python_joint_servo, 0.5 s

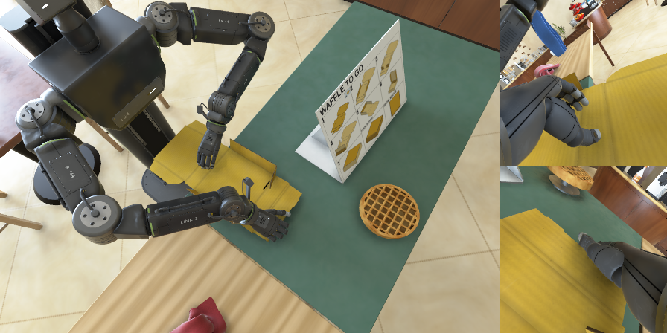R joints 84 21 -104 76 58 -44 67, 639 -28 11, -2 17 -99, 99 14 0, 0, tips 54 80 67, 20 68 88, 4 71 93, -11 66 89, -27 58 77. L joints 62 52 -90 133 58 -34 12, 337 12 28, -3 -27 -96, -29 92 -26, 39, tips 13 -13 104, 18 -65 105, 3 -64 105, -11 -65 102, -23 -67 92. Torso joints 648. Base. Camera 751 -170 826, -31 28 -91, 79 60 -8
right.servo_j([1.468, 0.372, -1.818, 1.321, 1.016, -0.770, 1.175])
right.gripper.move(0.000)
right.move_thumb(0.054, 0.080, 0.067)
right.move_index(0.020, 0.068, 0.088)
right.move_middle(0.004, 0.071, 0.093)
right.move_ring(-0.011, 0.066, 0.089)
right.move_little(-0.027, 0.058, 0.077)
left.servo_j([1.077, 0.912, -1.567, 2.317, 1.018, -0.586, 0.215])
left.gripper.move(0.039)
left.move_thumb(0.013, -0.013, 0.104)
left.move_index(0.018, -0.065, 0.105)
left.move_middle(0.003, -0.064, 0.105)
left.move_ring(-0.011, -0.065, 0.102)
left.move_little(-0.023, -0.067, 0.092)
torso.move(0.648)
base.move(0.000, 0.000, 0.000)

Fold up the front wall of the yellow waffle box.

right.servo_j([1.469, 0.372, -1.818, 1.322, 1.015, -0.770, 1.175])
right.move_index(0.020, 0.069, 0.089)
right.move_middle(0.004, 0.070, 0.093)
left.servo_j([1.063, 0.876, -1.428, 2.097, 0.930, -0.673, 0.492])
left.gripper.move(0.038)
left.move_thumb(0.013, -0.014, 0.105)
left.move_middle(0.004, -0.065, 0.105)
